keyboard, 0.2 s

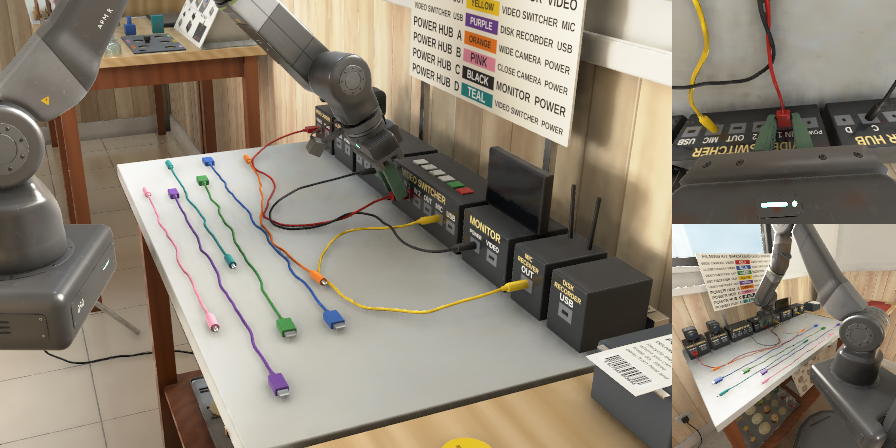R 99 481 1265, 41 89 17, -37 0 93, 22. Camera 534, 0 40 92, 100 0 0

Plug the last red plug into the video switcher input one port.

> z11
